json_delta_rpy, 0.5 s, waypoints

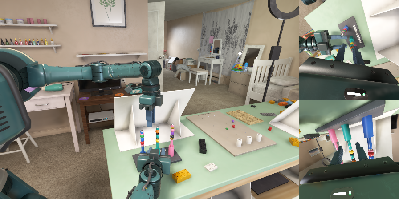R 526 98 82, 39 90 -22, -92 40 0, 40. L 510 131 200, 0 -1 -100, 58 82 -1, 24. Base. Camera 359 -414 504, 24 91 -35, 96 -26 -1

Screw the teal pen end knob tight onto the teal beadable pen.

{"right": {"position": {"x": 14.0, "y": 32.1, "z": -0.9}, "rotation": {"roll": -0.1, "pitch": 0.3, "yaw": 0.1}}, "left": {"position": {"x": 25.1, "y": 2.1, "z": -1.2}, "rotation": {"roll": 0.2, "pitch": 0.2, "yaw": 44.8}}, "base": {"forward": 0.2, "left": -0.1, "turn_left": 0.0}}
